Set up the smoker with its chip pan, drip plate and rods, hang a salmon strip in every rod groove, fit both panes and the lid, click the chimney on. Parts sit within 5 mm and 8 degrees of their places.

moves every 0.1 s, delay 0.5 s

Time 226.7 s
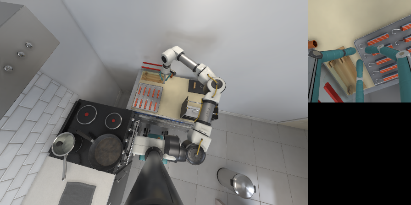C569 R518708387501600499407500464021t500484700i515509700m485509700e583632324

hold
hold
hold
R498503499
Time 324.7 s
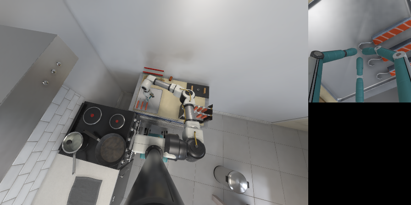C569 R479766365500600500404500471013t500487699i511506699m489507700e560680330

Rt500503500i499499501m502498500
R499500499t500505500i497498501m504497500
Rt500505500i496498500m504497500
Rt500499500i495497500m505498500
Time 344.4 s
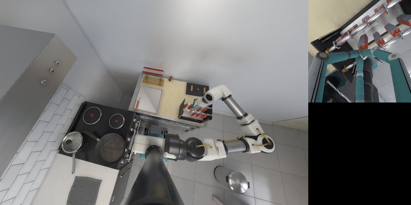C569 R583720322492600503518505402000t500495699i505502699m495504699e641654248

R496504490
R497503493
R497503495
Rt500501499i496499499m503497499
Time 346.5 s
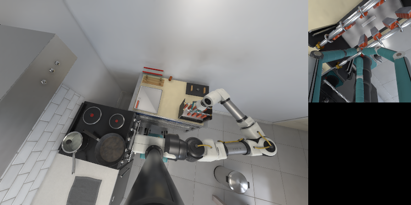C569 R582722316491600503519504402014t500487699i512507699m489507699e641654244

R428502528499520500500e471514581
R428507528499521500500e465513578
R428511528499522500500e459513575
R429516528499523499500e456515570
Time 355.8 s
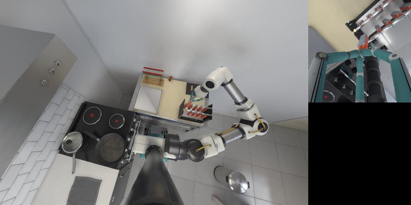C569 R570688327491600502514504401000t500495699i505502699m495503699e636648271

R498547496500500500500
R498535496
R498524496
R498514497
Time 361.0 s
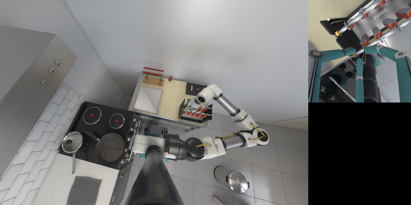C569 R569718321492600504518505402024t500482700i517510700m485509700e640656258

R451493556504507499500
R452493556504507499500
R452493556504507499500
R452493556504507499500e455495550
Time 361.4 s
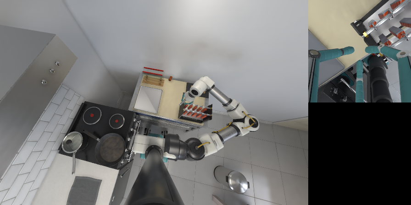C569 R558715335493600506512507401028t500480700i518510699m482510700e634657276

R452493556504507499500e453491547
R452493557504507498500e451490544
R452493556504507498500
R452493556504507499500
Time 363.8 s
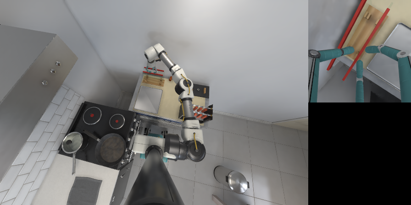C569 R493717420505597522478523405028t500480700i518510699m482510700e546650335

hold
hold
R499510498494501501500
R500520498489501502500
R499527498489501502500
R498526498
R499518497
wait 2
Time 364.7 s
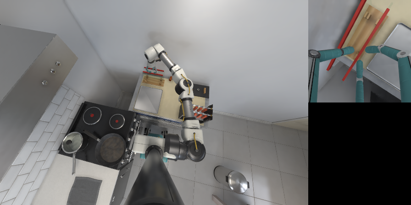C569 R493717420505598521478522405028t500480700i518510699m482510700e545651335

Rt500504500i498499500m503498500
Rt500506500i496498500m505497500
Rt500506500m505497500
Rt500506500i496498500m505497500
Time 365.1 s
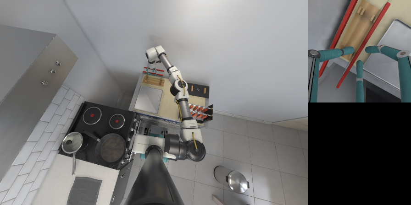C569 R493725419503599512477512404028t500480700i518510699m482510700e538654334

Rt500506500i496498500m505497500
Rt500501499i496498500m505497499
Ri496498500m505497499
Ri496497500m505496499
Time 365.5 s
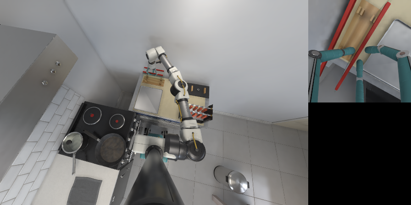C569 R493726419503599512477512404023t500484700i516509699m485509700e538654334

Ri496497500m505497500
Rt500499500i496497500m504497500
Ri496497500m505497500
Ri495497500
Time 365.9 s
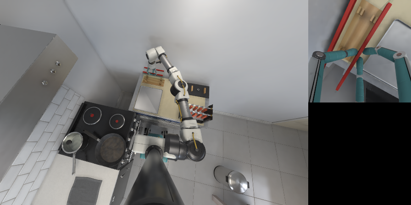C569 R493726419503599512477512404012t500488700i511507699m490506700e538654334

Rt500506498i493496497m508495496
Rt500518493i479489489m521488488
Rt500528488i467482480m533481479
Rt500529487i465480478m536479477
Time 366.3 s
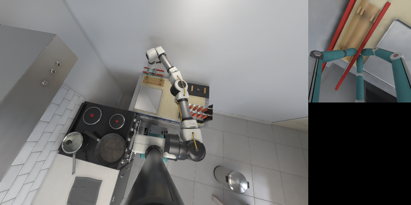C569 R493726419503599512477512404007t500486699i507504700m494504700e538654334

hold
hold
hold
hold
R499496498
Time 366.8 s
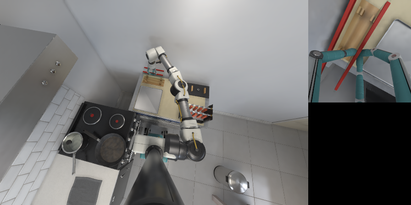C569 R493726419503599512477512404001t500488698i504502699m497502699e538654334

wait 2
R499492497
R498487496
R498480495
R498473493
R500464491i466480479
R503458488t500527489
R510456483500500501500
R518457479
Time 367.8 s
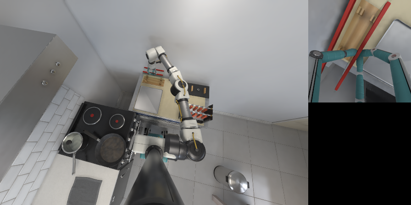C569 R493725419503599512477512403000t500488698i504502699m497502699e539654334

R530461473499500502500
R538465468
R547469463499500502500
R553473459499500503500
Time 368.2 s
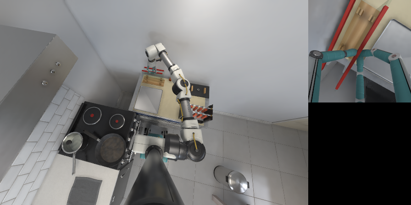C569 R493717417503599512477512404000t500488698i504502699m497503699e542650334

R557475457498500503500
R559477455498500503500
R559477455498499503500
R558477455
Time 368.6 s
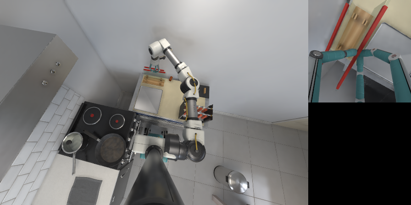C569 R500705410501599512477512403000t500488698i504502699m497503699e557646334

R558476456498500502500e561494466
R557476456498500503500e559492462
R558476456498500503500
R558477455498500503500e555490455
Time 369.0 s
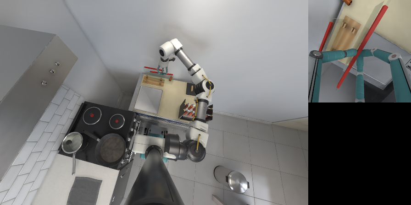C569 R517697398498599511476510403000t500489698i504502699m497503699e580646329

R558476456498500503500e553489451
R558476456498500503500e549488449
R558477456
R558476456498499503500
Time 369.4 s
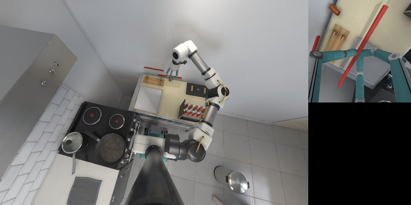C569 R535691385495599510476508403000t500489698i504502699m497503699e599645318

R557476456
R558476456498500503500
R558476456499500503500
R558476456499500503500
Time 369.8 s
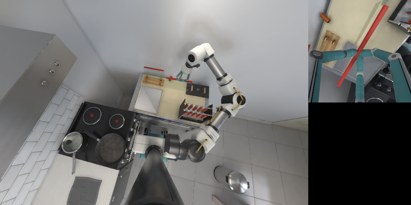C569 R553685372492599508476506403000t500489698i504502699m497502699e616642304

R556477457499500503500
R554478458
R548480463498500502500
R540482469
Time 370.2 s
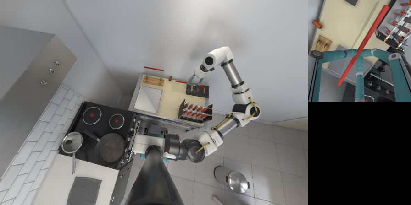C569 R571678358489599507477504403000t500489698i504502699m497502699e627641288

R530486476
R521489482499499501500
R511492489
hold
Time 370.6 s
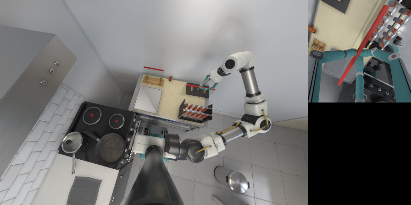C569 R589672345485599506476502403000t500489698i504502699m497502699e635642272

R500496497500500500500
hold
hold
hold
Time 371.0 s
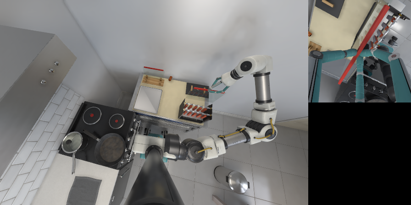C569 R600668337484599504477500403000t500489698i504502699m497502699e637642263

hold
R498498499
hold
hold
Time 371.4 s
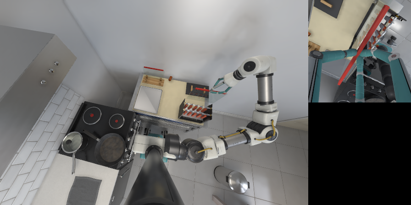C569 R601667336483598504477500403000t500489698i504502699m497502699e638642262

R499497499501500503500
R500495499502500506500
R500494498503500508500
R501494498503500509500
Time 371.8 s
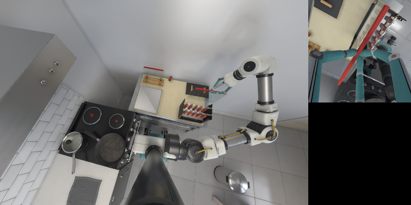C569 R601667336483598504477500403000t500489698i504502699m497502699e638642262

hold
hold
hold
hold
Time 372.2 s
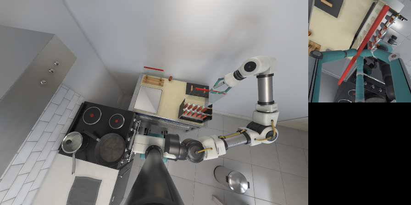C569 R602667336481598504477500403000t500489698i504502699m497502699e638643261

hold
R498497498
hold
hold
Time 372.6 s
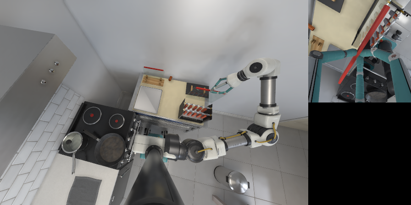C569 R602666336474596507477500403000t500489698i504502699m497502699e639644259

hold
R497497498
hold
hold
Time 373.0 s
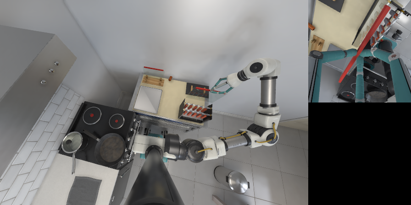C569 R602666336473596507477500403000t500489698i504502699m497502699e639644259

hold
hold
R498500498
R498502497
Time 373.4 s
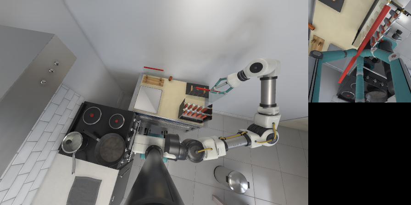C569 R601666336473596507477500403000t500489698i504502699m497502699e639644258

R498504496500501500500
R498504495
R498505495500502500500
R499505496
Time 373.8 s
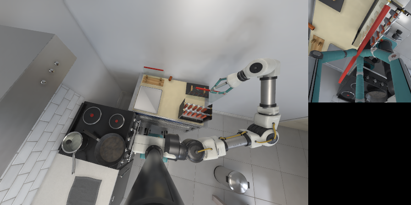C569 R601666336473596507477500403000t500489698i504502699m497502699e639644258

R499507497
R500509497
R502508497
R505506496
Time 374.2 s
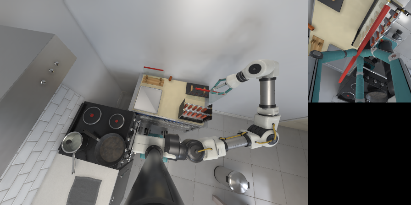C569 R601668336473596507476500403000t500489698i504502699m497502699e639644257

R504504497500500498500
R500504499500501496500
R495504501499500492500
R491504502498500490500e498495510
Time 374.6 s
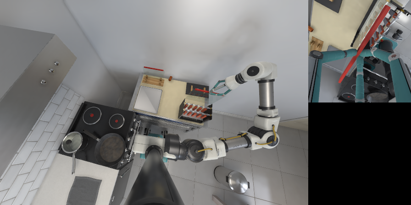C569 R601671335474596507475500403000t500489698i504502699m497502699e639645255

R489503502497500488500
R489503501497500488500
R489503501497500488500
R490502501497500489500
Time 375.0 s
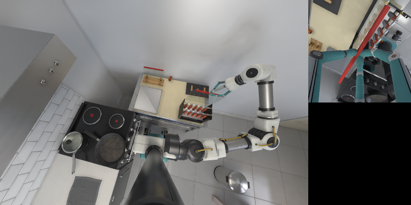C569 R603674334475597507475500403000t500489698i504502699m497502699e639646254

R492501501498500492500
R495499500499500495500
hold
hold
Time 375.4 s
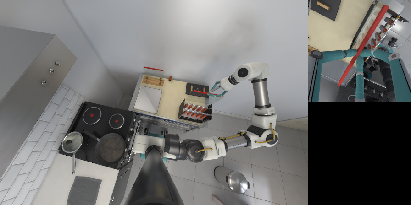C569 R601676335486599504475501403000t500489698i504502699m497502699e639645258

hold
hold
hold
hold
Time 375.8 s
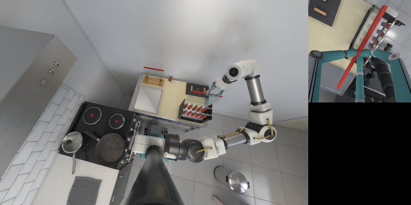C569 R600678335496600501475500403000t500489698i504502699m497502699e638644263

hold
R499497499
hold
hold
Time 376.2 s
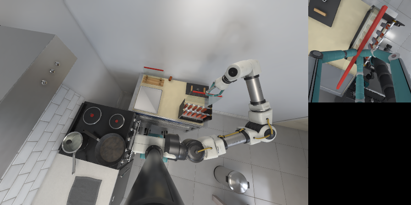C569 R600678335497600501475500403000t500489698i504502699m497502699e638644263

hold
hold
hold
R497496499
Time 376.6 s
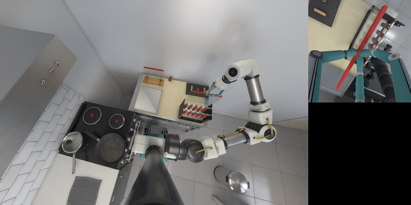C569 R600678335496600501475500403000t500489698i504502699m497502699e638644263

R497496499500501499500
hold
R497497498
R497498498
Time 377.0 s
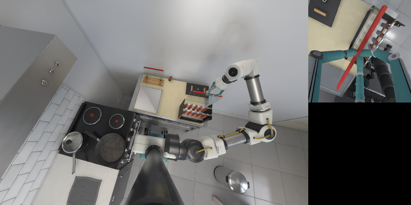C569 R600678335496600501475500403000t500489698i504502699m497502699e638644263

R497500498
R498502498
R498503499
R498504499
R498504499
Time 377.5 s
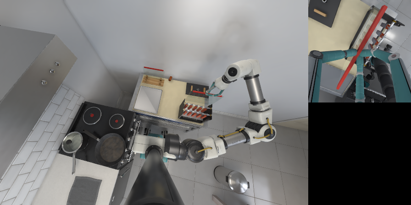C569 R600678336497600501474500403000t500489698i504502699m497502699e638644263

R498504499
R498504498
R498503498
hold
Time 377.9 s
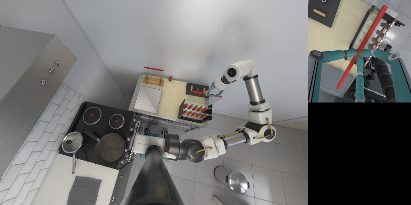C569 R600679335497600501474500403000t500489698i504502699m497502699e638644263

hold
hold
hold
R499508500
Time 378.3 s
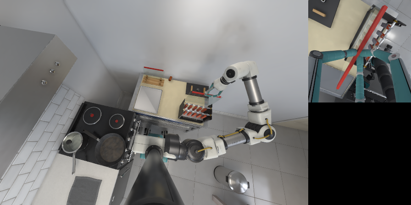C569 R600681335497600501474500403000t500489698i504502699m497502699e638645263

R501520500
R501533500
R502541500
R501548500
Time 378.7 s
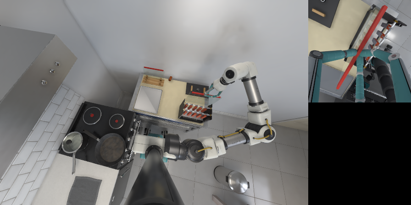C569 R600682335497600501474500403000t500489698i504502699m497502699e638645262

R499554499
R498556499
R498555498500500498500
R498549498
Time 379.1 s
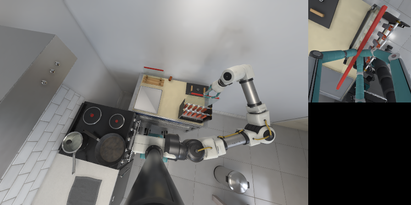C569 R600689336497600501474500403000t500489698i504502699m497502699e639646261

R497542499500500497500
R498532499
R498523499
R498516499e501501496
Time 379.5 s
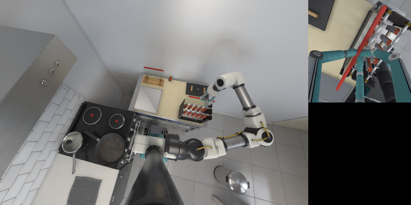C569 R601707336497600501474500403000t500489698i504502699m497502699e639651257

R498515498t500521492i474485485m527484485e500500498
R498510499t500507498i491495496m509494496
Rt500499500i501500500m499500500
R499500499t500499500i501500500m499500500
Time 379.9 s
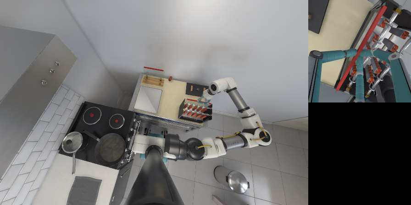C569 R601720336500600500474500403000t500489698i504502699m497502699e639654256

Rt500499500i501500500m498501500
Rt500499500i501501500m498501500
Rt500497499i502501499m498501499
hold
